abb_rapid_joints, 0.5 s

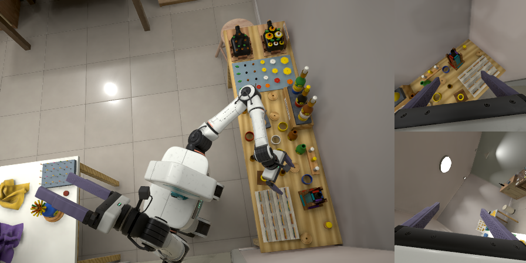R joints 156 -3 -15 31 10 69 -120, -105 -147 1023, -97 8 24, -20 36 -91, 128. L joints 122 57 -92 120 -89 86 58, 475 213 321, 51 -6 -86, -11 -99 0, 128. Torso joints 310. Base. Camera 313 -110 1694, -21 28 -94, 93 35 -10
T_ROB_R: MoveAbsJ [156.1,-3.3,-14.5,30.8,9.6,69.2,-120.4], vmax, fine, tool0;
T_ROB_R: g_MoveTo 128.0;
T_ROB_L: MoveAbsJ [121.6,56.5,-91.9,120.3,-88.8,85.6,58.2], vmax, fine, tool0;
T_ROB_L: g_MoveTo 128.0;
Set_torso [310.2];
Set_base [0.0,0.0,0.0];

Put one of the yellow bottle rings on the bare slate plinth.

T_ROB_R: MoveAbsJ [156.1,-3.4,-14.5,30.7,9.6,69.2,-120.4], vmax, fine, tool0;
T_ROB_L: MoveAbsJ [117.5,62.9,-94.8,125.7,-95.2,84.4,62.5], vmax, fine, tool0;
Set_base [-0.1,0.0,0.0];
